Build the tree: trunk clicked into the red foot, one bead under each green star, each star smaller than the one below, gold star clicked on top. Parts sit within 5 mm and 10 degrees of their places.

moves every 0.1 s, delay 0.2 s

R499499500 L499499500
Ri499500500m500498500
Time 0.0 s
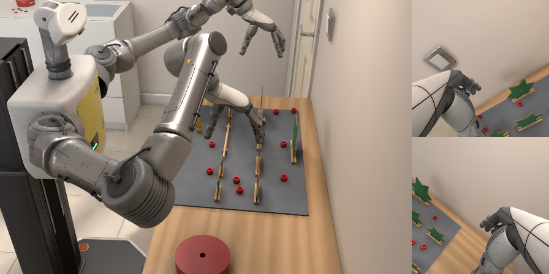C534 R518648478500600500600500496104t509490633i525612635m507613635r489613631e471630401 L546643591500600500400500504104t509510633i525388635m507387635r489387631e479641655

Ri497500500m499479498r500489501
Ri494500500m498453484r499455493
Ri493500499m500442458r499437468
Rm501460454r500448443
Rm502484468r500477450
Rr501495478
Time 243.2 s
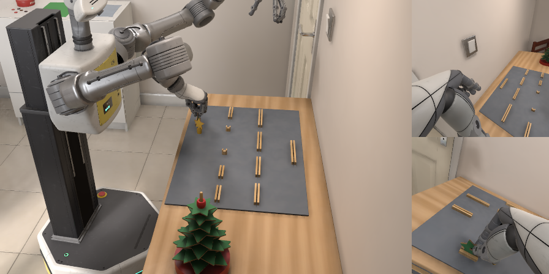C534 R492708607505598520599498488000t518545634i518558636m507547573r489544565e475618524 L555636664472590468426501567104t509510633i525388635m506387635r489387631e492651722

R499467479509510511500t503527488m500501497e475493458
R499467466513514516500t503527488r500501499e467501442
R498469454515516517500t503527488r500501499e461510436
R498473447514517516500t503526488e457514438
R497476443513518515500t503526488e452516442
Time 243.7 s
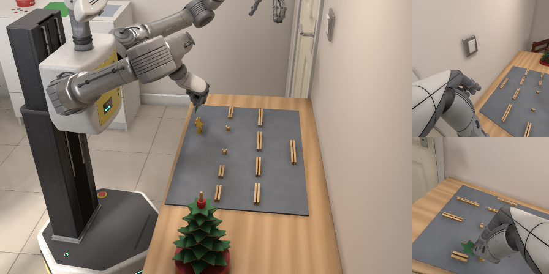C534 R492693598493594533595516474000t518545634i518558636m507548568r489546561e464614506 L555636664472590468426501567104t509510633i525388635m506387635r489387631e492651722

R497478442513519515500t503526488e449517449
R496480440512519514500t503526488e447517455
R496482438511518512500t503526488e447517462
R496483438510518511500t503526488e448515469
R496484438510518510500t503526488e450513476
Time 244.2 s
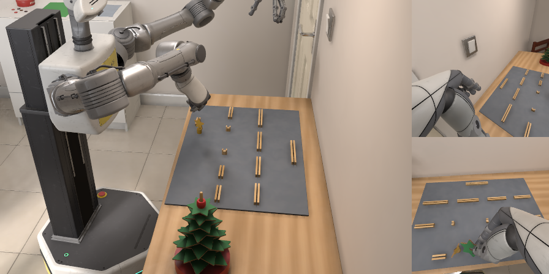C534 R491680570485580558574549453000t518545634i518558636m507548568r489546560e437621476 L555636664472590468426501567104t509510633i525388635m506387635r489387631e492651722

R496485438510518509500t503526488e452512481
R496486437510518508500t503526488e456511486
R497487437509518507500t503526488
R497488438509518506500t503526488
R496488439509518506500t503526488
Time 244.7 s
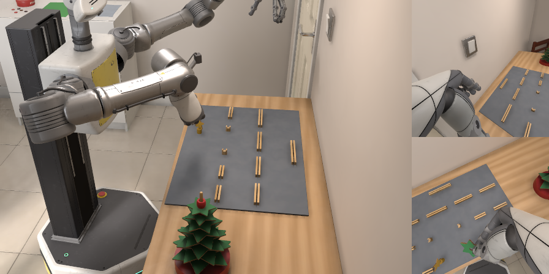C534 R491670537495565576546569444000t518545634i518558636m507548568r489546560e409628463 L554636664472590468426501567104t509510633i525388635m506387635r489387631e492651722

R496489438510518505500t503526488
R496490439510518504500t503526488
R497490439510519504500t503526488
R497490440510519503500t503526488
R497491440511519502500t502526488
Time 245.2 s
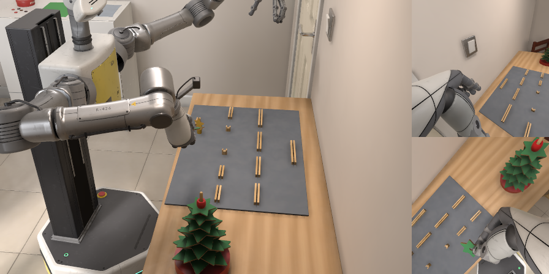C534 R491663503517550585519583447000t518545634i518558636m507548568r489546560e392632460 L554636664472590468426501567104t509510633i525388635m506387635r489387631e492651722

R497492440511519501500t502526488
R498493440512519500500t502526488
R498495441513520500500t502526488
R498496443514520499500t502526488
R499498447514520498500t502526488
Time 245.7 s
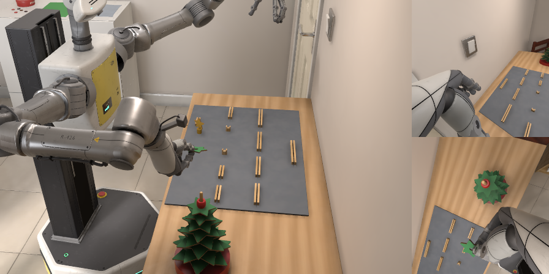C534 R491658473543535584501592461000t518545634i518558636m507548568r489546560e385635460 L554636664472590468426501567104t509510633i525388635m506387635r489387631e492651722

R499500453514518498500t502526488
R499503463512515498500t502526488
R500506474509511498500t502526488
R500510487505506498500t502526488
R500512496t502526488
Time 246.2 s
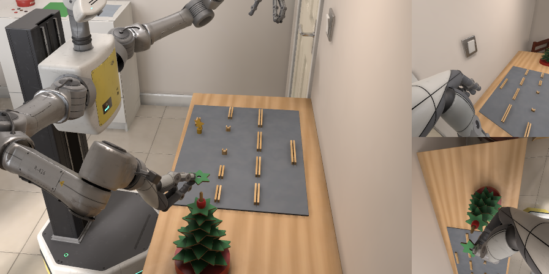C534 R492657442571512569493599490000t518545634i518558636m507548568r489546560e385637459 L554636663472590468426501567104t509510633i525388635m506387635r489387631e492651722

R500507500t502526488
Rt502526488
R499499502t502526488
Rt502526488
Rt502526488
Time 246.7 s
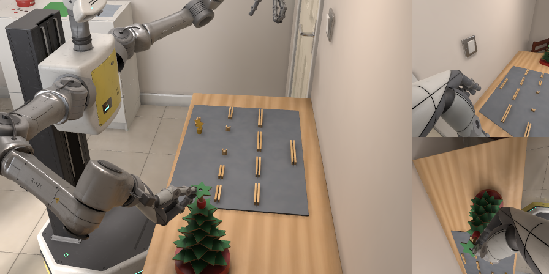C534 R493661438575507566494600495000t518545634i518558636m507548568r489546560e385638459 L554636663472590468426500567104t509510633i525388635m506387635r489387631e492651722

R500499502t502526488
R500499504t502526488
R500500504t502526488
R499501502t502526488
R499502501t502526488i506471485
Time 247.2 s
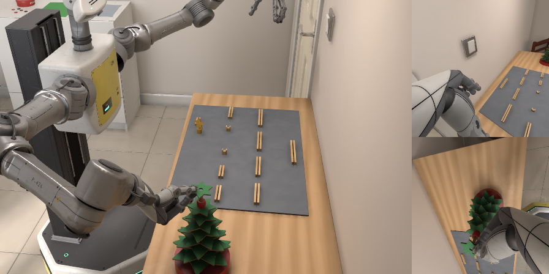C534 R493662439575508566494600495000t518545634i518558636m507548568r489546560e385638459 L555636663472590468426500567104t509510633i525388635m506387635r489387631e492651722

R499503501t502526488
R500504501t502526488
R499504501t502526488
Rt502526488
Rt502526488
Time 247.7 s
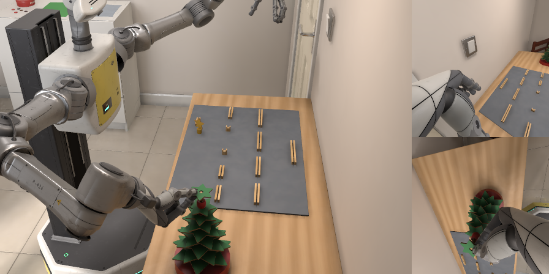C534 R493664439575507566494600495000t518545634i518558636m507548568r489546560e385638459 L554636663472590468426500567104t509510633i525388635m506387635r489387631e492651722

Rt502526488
Rt502526488
Rt502526488
Rt502526488
R499498502t502526488
R499498503t502526488
Rt502526488
Rt502526488
